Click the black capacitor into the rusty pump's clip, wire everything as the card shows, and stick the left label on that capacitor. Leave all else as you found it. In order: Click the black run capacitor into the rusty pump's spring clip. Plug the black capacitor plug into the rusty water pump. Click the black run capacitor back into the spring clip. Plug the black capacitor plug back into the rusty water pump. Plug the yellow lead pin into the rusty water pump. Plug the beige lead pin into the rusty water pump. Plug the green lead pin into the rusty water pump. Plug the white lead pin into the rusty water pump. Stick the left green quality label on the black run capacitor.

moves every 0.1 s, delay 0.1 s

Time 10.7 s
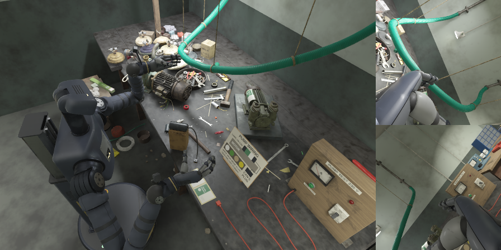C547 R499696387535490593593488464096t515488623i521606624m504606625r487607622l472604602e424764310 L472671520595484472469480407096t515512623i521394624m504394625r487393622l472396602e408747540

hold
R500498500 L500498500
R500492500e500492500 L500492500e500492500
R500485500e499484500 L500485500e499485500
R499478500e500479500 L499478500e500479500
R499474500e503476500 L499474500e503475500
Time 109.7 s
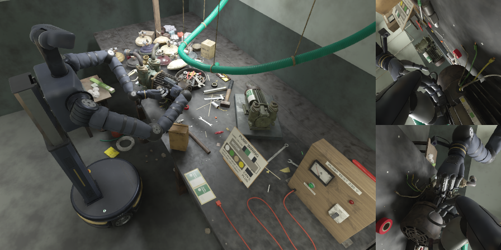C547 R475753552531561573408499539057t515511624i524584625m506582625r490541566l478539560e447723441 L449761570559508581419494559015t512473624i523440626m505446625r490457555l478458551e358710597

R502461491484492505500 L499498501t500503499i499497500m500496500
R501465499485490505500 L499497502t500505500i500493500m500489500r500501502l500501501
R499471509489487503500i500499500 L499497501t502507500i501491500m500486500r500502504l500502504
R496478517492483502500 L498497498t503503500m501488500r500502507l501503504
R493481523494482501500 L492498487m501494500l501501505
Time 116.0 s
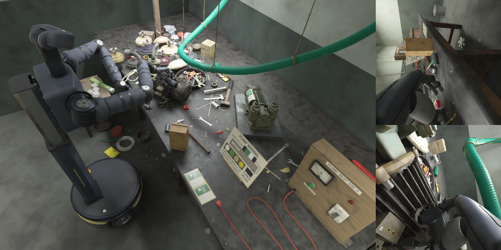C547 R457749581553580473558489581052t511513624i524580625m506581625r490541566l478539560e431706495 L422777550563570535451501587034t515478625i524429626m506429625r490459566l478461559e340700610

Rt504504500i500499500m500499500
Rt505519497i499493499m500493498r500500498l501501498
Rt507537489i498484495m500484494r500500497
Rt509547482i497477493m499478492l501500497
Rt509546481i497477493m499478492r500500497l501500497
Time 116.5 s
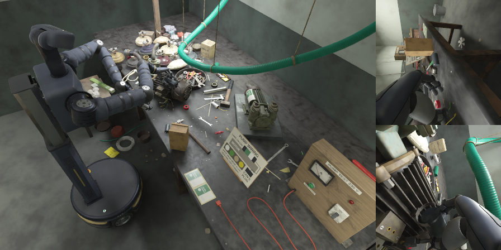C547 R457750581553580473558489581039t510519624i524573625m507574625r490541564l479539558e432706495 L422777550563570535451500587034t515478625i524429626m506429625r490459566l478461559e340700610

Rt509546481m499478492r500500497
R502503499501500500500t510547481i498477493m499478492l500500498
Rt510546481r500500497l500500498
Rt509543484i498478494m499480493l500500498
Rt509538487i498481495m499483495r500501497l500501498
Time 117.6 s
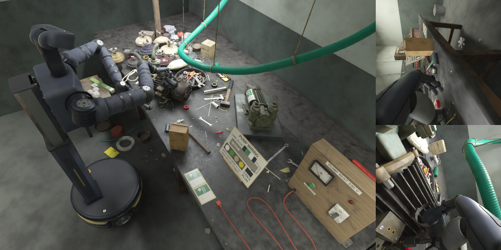C547 R456748581553581475556489582038t511519624i525572626m507571625r490542556l478541551e433706493 L422777550563570534451500587034t515478625i524429626m506429625r490459566l478461559e340700610

R488482506500492500500t505524495m499490497
R484485509501493499500t504526494i498487497
R482490511501495499500t503524494i499488497 L498499500
R487497508t503523495m500492498
R494500504t503526494i498487497m500491498
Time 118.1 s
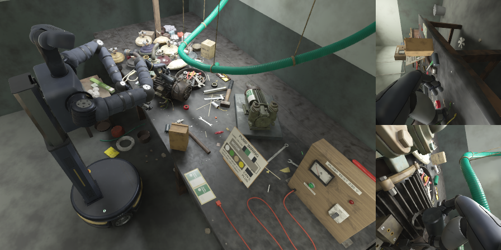C547 R451743585556581480547489587038t514518625i525572626m506570624r490544556l478542551e432704494 L422777550563570535451500587034t515478625i524429626m506429625r490459566l478461559e340700610

Rt503529492i498486496m500489497
R500500499t503530492i498485496m500488497
hold
Rt504531492
hold
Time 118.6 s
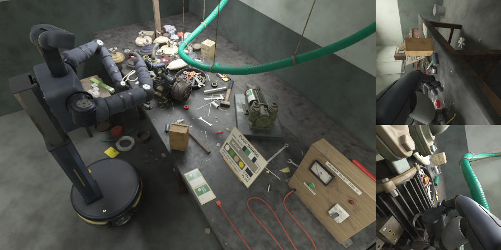C547 R451744584556581480547489587038t514518625i525572626m506570625r490544556l478542551e432704494 L422777550563570535451500587034t515478625i524429626m506429625r490459566l478461559e340700610

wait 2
R498500501
R497501502499499498500t504530493
R495502503497498496500
R495504502497498496500
R497506502498498497500
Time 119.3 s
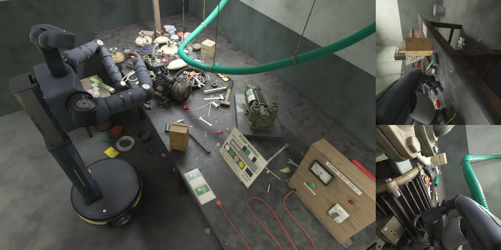C547 R450744585559578479546490588038t514518625i525572626m506570625r490544556l478542551e431704496 L422777550563570535451500587034t515478625i524429626m506429625r490459566l478461559e340700610

R498507501499499498500t504528493i498487497m500489497e498500502
R498509501e499500500
R498510501
R498511501
R498510501t504530492i499486496
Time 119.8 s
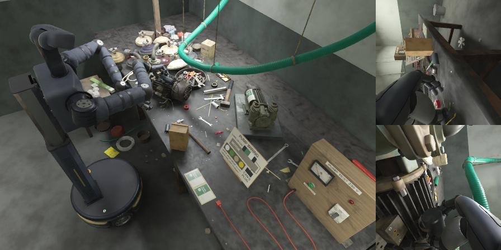C547 R450747585562576478545489589038t513518625i524572626m505570624r490544556l478542551e430705496 L422777550563570535451500587034t515478625i524429626m506429625r490459566l478461559e340700610

hold
hold
L504494500503497496500t500502500i500497500m500497500
Rt505532491i498484496m500487496 L509489502506493492500t500503500e507506496
L512486502508490489500e511509494
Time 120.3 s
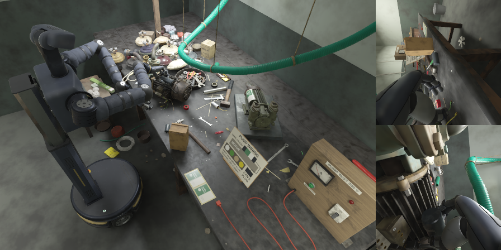C547 R450749585562576478545489589038t513518625i524572626m505570624r490544556l478542551e430705496 L423775550564566539449500586036t515479625i524428626m506427625r490459566l478461559e342701609

Rt504533491 L513485502509489488500
L514484502509489488500
L515484504509489488500
Rt503532491i498485497m501489498 L516486508511490488500
Rt503531492i498486497m501490498 L517489512512490488500e515512488
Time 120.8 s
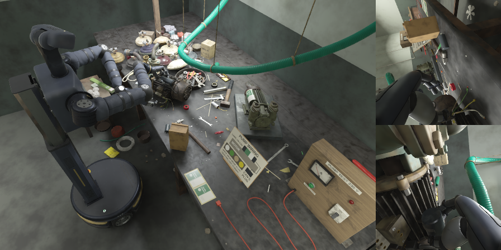C547 R450749585562576479545489589038t514518625i524572626m505570624r490544556l478542551e430705496 L431766553566543561432500573040t515481625i524426626m506426625r490459566l478461559e349708604

Rt503530492i498487497 L517491515512490489500e515509488
Rt502528493m500491498 L517492515511491490500e514509488
Rt502527493i499488497 L515493513510492491500e512509489
Rt502526494 L513494512509493492500e510507491
Ri499489498m501492499 L512496512506495494500e507503494
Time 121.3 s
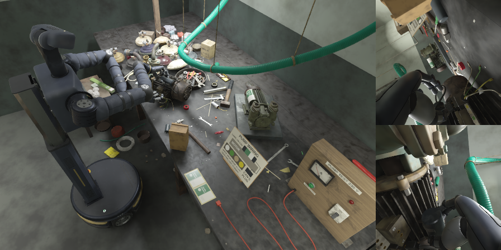C547 R450749585562576479544489589038t514517625i523572626m506570624r490544556l478542551e430705496 L440760561560516579420499561040t515481625i524426626m506426625r490459566l478461559e356713598

L511498513504497496500
L510500513
Rt501525494 L509501514
Rt501524495i499489498 L508501514
Rt501523495i499490498m500492498 L507501512
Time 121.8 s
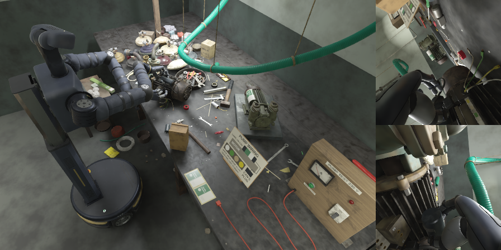C547 R450749585562576479544489589039t514517625i523572626m506571625r490544556l478542551e430705496 L446759568557509582418500557040t515481625i524426626m506426625r490459566l478461559e357712598

Rt501522495m500493498 L504500508
Rt501521495i500491498 L501500503
Rt501521496m500494499
Rt501525495i500490498m500492499
Rt502531492i499487497m500489497
Rt502532492
Rt502530492
Ri499488497m500490497 L499500501
Rt502529493
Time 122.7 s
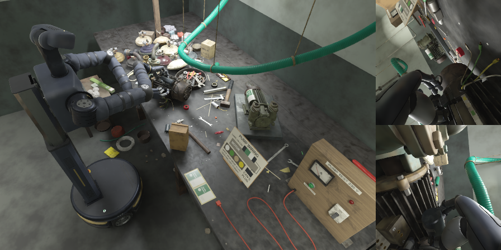C547 R450749585562576479545489589038t514517625i524572626m506570625r490544556l478542551e430705496 L448760571557509581418500558040t515481625i524426626m506426625r490459566l478461559e356712598

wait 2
Lt500493500i500506500m500505500
hold
Lt500493500i500506500m500505500
Lt500494500i500506500m500505500
Lt500495500i500506500m500505500
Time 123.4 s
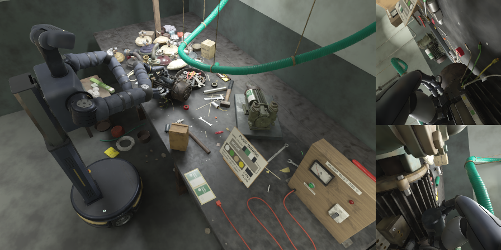C547 R450749585562576479545489589038t514517625i524571626m506570625r490544556l478542551e430705496 L448760571557509581418500558026t515473625i524433626m506432625r490459566l478461559e356712598

Lt500499499i500506499m500505500
Lt500500499i500506500m500505500
Li500501500m500505500
Lm500505500
Lm500505500
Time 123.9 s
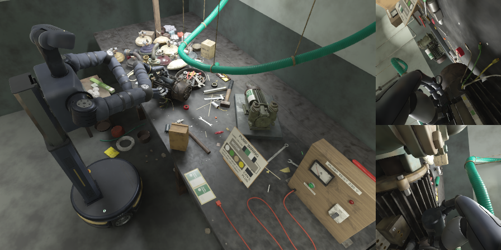C547 R450749585562576479545489589038t514517625i524571626m506570625r490544556l478542551e430705496 L448760571557509581418500558020t515474624i524437626m506440625r490459566l478461559e356712598

Li499502500m500501500
Lt501489498i499507498m500504498r500500499
Lt502479494i498512496m500508495r500500497l501500498
Lt502472490i498515495m499512494
Lt501479493i498511496m499509496r500500497l501499497
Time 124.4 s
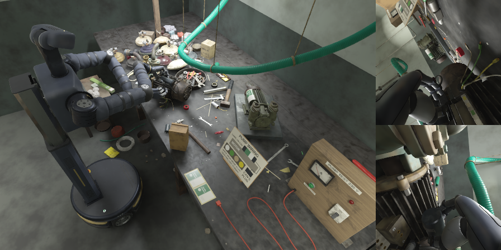C547 R450749585562576479545489589038t514517625i524571626m506570625r490544556l478542551e430705496 L448760571557509581418500558016t516471624i524439626m506442625r490459563l479461558e356712598

Lt502476492i498513495m499510495r500500497
Lt502475491i497516494m500506497l500500498
Lt503472489i496518493m500506497r500500497l500500498
Ll500500498
Lr500499497l500499498
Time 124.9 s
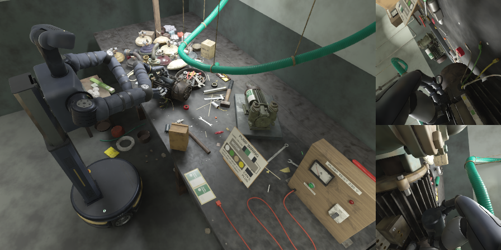C547 R450749585562576479545489589038t514517625i524571626m506570625r490544556l478542551e430705496 L448760571557509581418500558012t515469624i523438626m505446623r490460559l479460554e356712598

Li497519493l500499498
L500501500501500501500t502481493i498515494m500502499r500499498l500499498
L500501500502500502500t502480493r499499498l500499498
L501502500502500503500
L501503500501500503500t502477491i498517494m500503499r499499499
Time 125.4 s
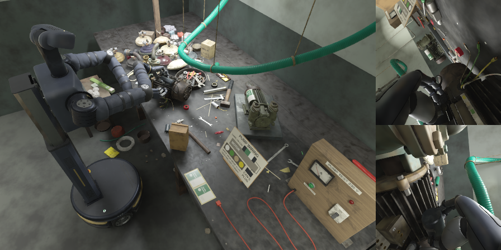C547 R450749585562576479545489589038t514517625i524572626m506570625r490544556l478542551e430705496 L448760571557508582418497558012t515469624i524438625m505446623r490458556l478458551e356711598

L500504500501500502500t503474489i497518493m500504498r500499499
Rt501529493 L500504500t504473489i497519493m500505498
L500505501r500499500e503499498
L499506501
L499507501
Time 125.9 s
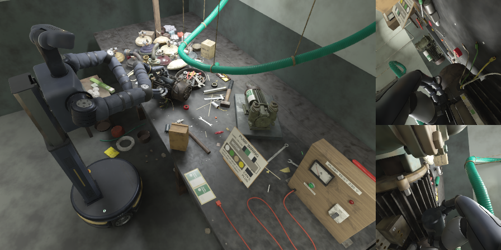C547 R450749585562576479545489589038t514517625i524572626m506570625r490544556l478542551e430705496 L448760571557508582419496558012t513469623i525439626m505445623r490457556l478458551e357711597

L499507501
L499508501
L498509501
hold
hold
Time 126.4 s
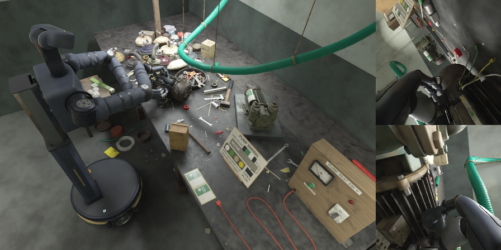C547 R450749585562576479545489589038t514518625i524572626m506571625r490544556l478542551e430705496 L448761570558507581419496558012t512469623i525439625m505445623r490457556l478458551e358711597

Lt507473489
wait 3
L498508502498499501500
L498508502498499499500t508473489i496519492
L498509502497500498500
L498509502497500498500
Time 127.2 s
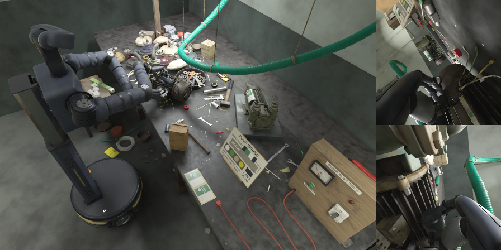C547 R450749585562576479545489589038t514518625i524572626m506571625r490544556l478542551e430705496 L448761570557507582418499558012t513469623i524439625m505445623r490457556l478458551e357713597

L498510503497500499500t508472489m501504499
L498510502497500499500
L498510502t505473489i497516494m500509496
hold
hold
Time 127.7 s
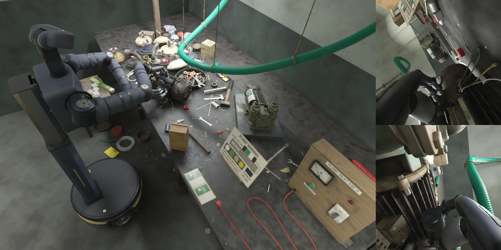C547 R450749585562576479545489589038t514518625i524572626m506571625r490544556l478542551e430705496 L448761570558507581419504558012t513469623i524439626m505445623r490457556l478458551e356714597

Rt500528493i499488498
Rt500527493
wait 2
Rt500525494i499489498m500490498 L499507502
L499505502500499503500
L500502502
L500500502500500502500
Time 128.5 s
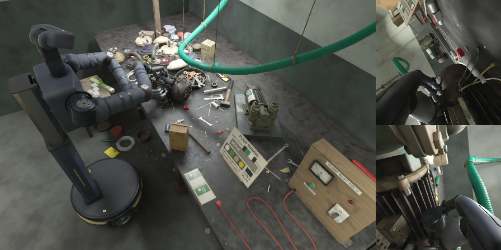C547 R450749585562576479545489589039t514518625i524572626m506571625r490544556l478542551e430705496 L448761570558508581418503558012t513469623i524439626m505446623r490457556l478458551e356714597

L500499502500500502500
L500497501
L500496501501499501500
Rt500524494i499491498m500492498 L500496501
R497501501 L500496501500500500500t502476490i498516494m500506496
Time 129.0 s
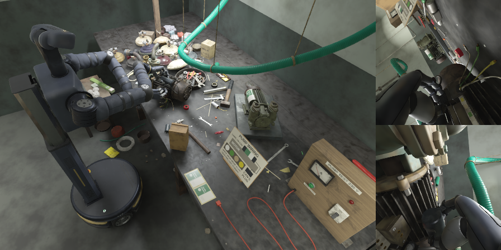C547 R450749585562576479545489589039t514517625i524572626m506570625r490544556l478542551e430705496 L448761571557509582418500557012t515469624i524438626m505446623r490457556l478458551e356713598

Rt500524495 Lt501479492i498514495m500505497
Rt500526494i500490498m500491498 Lt500480493i498513495m500504498
Rt501528493m500490497 Lt500479493i497514495m500505498
Lt500476491i496516494m500506497
Ri499490498 Lt501473489i496517493m500508496
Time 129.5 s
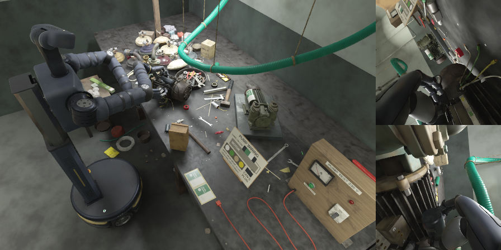C547 R450749585562576479545489589039t513517625i524572626m506570625r490544556l478542551e430705496 L448760571557509581418500558012t515469624i525438626m506445623r490457556l478458551e356712598

hold
Lt501471488i496520493m499510496
Lt500471488
L500496500
L500493500
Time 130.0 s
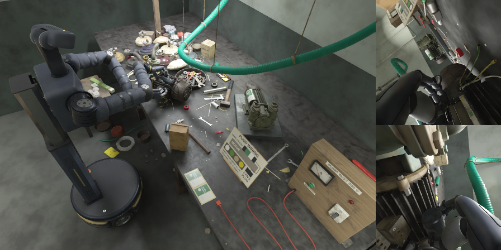C547 R450749585562576479545489589039t513517625i524572626m506570625r490544556l478542551e430705496 L448760571558509581418500558012t515469624i524438626m505446623r490457556l478458551e356712598

L500492500
L500492500
hold
hold
hold
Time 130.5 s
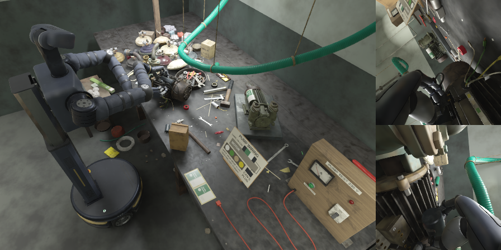C547 R450749585562576479545489589039t513517625i524572626m506570625r490544556l478542551e430705496 L448757571557508582418501557011t511469623i524440626m505446624r490457556l478458551e356711598

Li497518493m500511494
hold
hold
hold
hold
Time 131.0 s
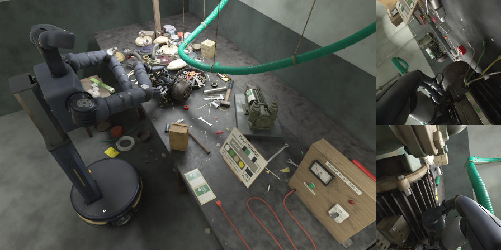C547 R450749585562576479545489589039t513517625i524572626m506570625r490544556l478542551e430705496 L448757571557508582418501557011t510469623i525440626m505445624r490457556l478458551e356711598

Lt507471489i496517493m501512493
hold
hold
hold
hold
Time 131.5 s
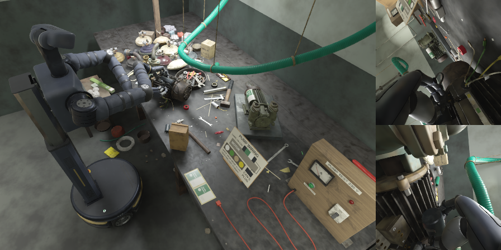C547 R450749585562576479545489589039t513517625i524572626m506570625r490544556l478542551e430705496 L448757571557508582418500557011t512469623i525440626m508446624r490457556l478458551e356711598

hold
Lt507471488
hold
L500501500500500500500
L500501500t504478491i497512495m498506498
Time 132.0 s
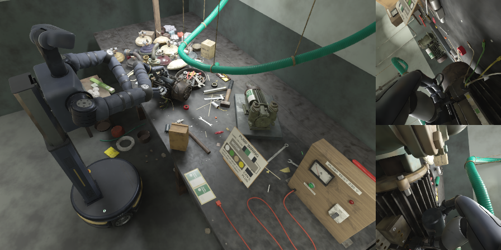C547 R450749585562576479545489589039t513517625i524572626m506570625r490544556l478542551e430705496 L448758571557508582418500557000t514460621i524446624m507452620r490457556l478458551e356711598

hold
hold
hold
hold
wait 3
L500501500t503484493i498509496m501504498e502497500
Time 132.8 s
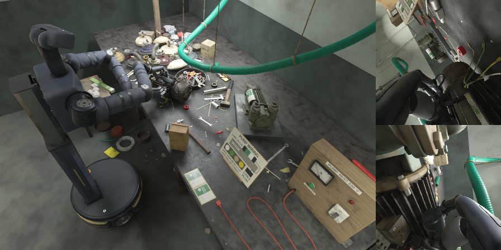C547 R450749585562576479545489589039t513517625i524572626m506570625r490544556l478542551e430705496 L448758571557508582418500557000t514458621i523448624m505452621r490457556l478458551e356711598

L499501499t502498498i500498499m501493501r500501504l501501503
L498501498t501515502i501484501m501479503r500504505l501503505
L498502498t500523503i501481502r500502508l501502507
L498502498t500525504i500481502m501481503r500501506
Lt500519501i500491500r500500504l500500504
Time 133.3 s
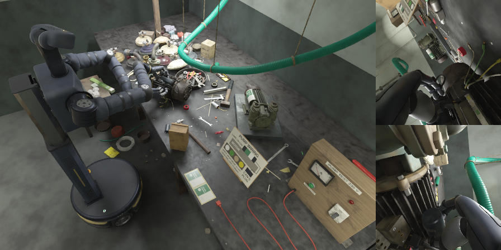C547 R450749585562576479545489589039t513517625i524572626m506570625r490544556l478542551e430705496 L447758569557508582418500557026t515473624i524432625m506433624r490460563l479461557e357711598

L498501498t500510500i500496500r500500502
L498501498t500501500
L498501498t500496500
L498500498t500495500
hold
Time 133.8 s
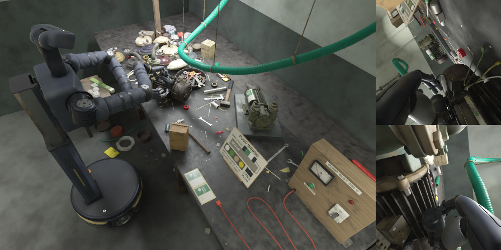C547 R450749585562576479545489589039t513517625i524572626m506570625r490544556l478542551e430705496 L447759568557508582418500557043t515483624i524425625m507426626r490460566l479461560e357712597

Lt500498500
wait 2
R499500500500500500500
hold
R499500501
hold
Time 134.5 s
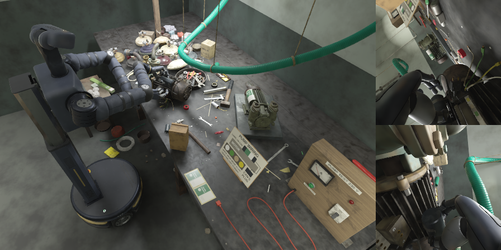C547 R450749585562576479545488589039t514517625i524572626m506570625r490544556l478542551e431705496 L446759568557508582418500557040t515481624i524425625m507426626r490460566l479461560e357712597

R500500500500500500500
hold
hold
hold
Rt501520496i499493499m500493499 L495503491t500496500i500504500m500504500
Rt500506500i500498500m500498500 L490506483499499500500t500493499m500504499l500500499
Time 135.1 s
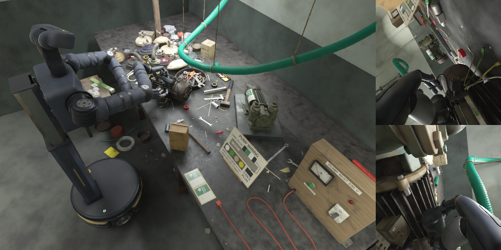C547 R450749585562576479545488589039t514517625i524572626m506570625r490544556l478542551e431706496 L446759567557508582418500557039t515480624i524426625m507426626r490460566l479461560e357713597

Rt500499500i500501500m500501500 L491508482496495499500t500498500m500503500l500501500
R499498500t500498500i500502500m500502500 L496509486493491497500t500493499i499504499m500504499l500500499
R493485501498498502500t500497500i500503500m500503500 L500509490491488496500t501484496i499509498m499509497r500500497l501500498
R489473501498496502500t500496500i500505500m500504500 L503508494490486496500t500498500i500502500m500502500r500500501l501500500
R494475496499491501500t501494499i500509499m500509500r500499502l500499501 L503507496490486496500t500506501i501497501m500497501r500500501l500500501e510516480
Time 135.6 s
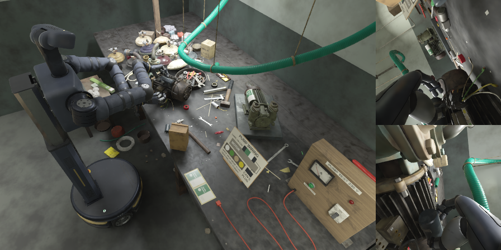C547 R447743586561576480542490590047t514513625i524577626m506574625r490544556l478542551e431703496 L443764561543518589410512541016t516466622i523435624m506435623r490460564l479461558e360723588

R502485492498485501500t501497499i499507499r500498506l501498505 L503507496490486496500e509514481
R509492490498482502500i499504499r500498504 L504507496490487496500e507514482
R510495490498481502500r500498506 L503507497491489497500i500499500
R509496491498482502500t500501500i500499500r500499505l501499503 L501504498495493498500
R509495492498482502500r500499505
